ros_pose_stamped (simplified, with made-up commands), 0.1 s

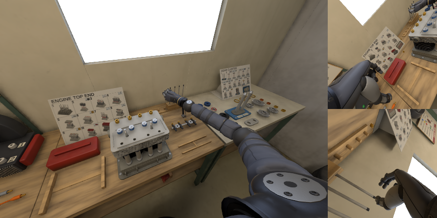R 768 -355 208, 93 -38 -2, 38 93 1, 29, tips 15 25 124, 23 69 125, 6 68 125, -10 40 66, -21 39 60. L 470 371 351, -1 0 -100, -91 42 1, 43, tips 15 -7 125, 15 -87 126, 6 -43 74, -10 -40 66, -22 -39 60. Base. Head -23 39. Camera 129 -34 624, 72 -31 -63, -39 -92 0
right_pose: {position: {x: 0.7680, y: -0.3547, z: 0.2078}, orientation: {x: 0.140, y: 0.701, z: -0.131, w: 0.687}}
right_gripper: {position: 0.0286}
right_thumb: {thumb_x: 0.0153, thumb_y: 0.0245, thumb_z: 0.1243}
right_index: {index_x: 0.0235, index_y: 0.0686, index_z: 0.1254}
right_middle: {middle_x: 0.0062, middle_y: 0.0676, middle_z: 0.1250}
right_ring: {ring_x: -0.0099, ring_y: 0.0404, ring_z: 0.0660}
right_little: {little_x: -0.0213, little_y: 0.0392, little_z: 0.0599}
left_pose: {position: {x: 0.4699, y: 0.3707, z: 0.3509}, orientation: {x: 0.539, y: -0.842, z: -0.002, w: 0.003}}
left_gripper: {position: 0.0427}
left_thumb: {thumb_x: 0.0151, thumb_y: -0.0073, thumb_z: 0.1245}
left_index: {index_x: 0.0152, index_y: -0.0866, index_z: 0.1257}
left_middle: {middle_x: 0.0060, middle_y: -0.0433, middle_z: 0.0743}
left_ring: {ring_x: -0.0097, ring_y: -0.0401, ring_z: 0.0657}
left_little: {little_x: -0.0215, little_y: -0.0387, little_z: 0.0595}
base: {forward: 0.0000, left: 0.0000, turn_left: 0.000}
head: {pan: -0.404, tilt: 0.678}

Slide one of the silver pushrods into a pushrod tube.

right_pose: {position: {x: 0.7848, y: -0.3663, z: 0.2027}, orientation: {x: 0.134, y: 0.695, z: -0.136, w: 0.693}}
right_gripper: {position: 0.0267}
right_thumb: {thumb_x: 0.0153, thumb_y: 0.0260, thumb_z: 0.1246}
right_index: {index_x: 0.0235, index_y: 0.0675, index_z: 0.1254}
right_middle: {middle_x: 0.0063, middle_y: 0.0676, middle_z: 0.1246}
right_ring: {ring_x: -0.0100, ring_y: 0.0407, ring_z: 0.0654}
right_little: {little_x: -0.0210, little_y: 0.0393, little_z: 0.0600}
left_pose: {position: {x: 0.4699, y: 0.3713, z: 0.3506}, orientation: {x: 0.539, y: -0.842, z: -0.002, w: 0.003}}
left_gripper: {position: 0.0424}
left_thumb: {thumb_x: 0.0153, thumb_y: -0.0071, thumb_z: 0.1247}
left_index: {index_x: 0.0152, index_y: -0.0868, index_z: 0.1257}
left_middle: {middle_x: 0.0060, middle_y: -0.0433, middle_z: 0.0736}
left_ring: {ring_x: -0.0098, ring_y: -0.0395, ring_z: 0.0649}
left_little: {little_x: -0.0213, little_y: -0.0386, little_z: 0.0595}
base: {forward: -0.0001, left: 0.0000, turn_left: 0.000}
head: {pan: -0.401, tilt: 0.679}
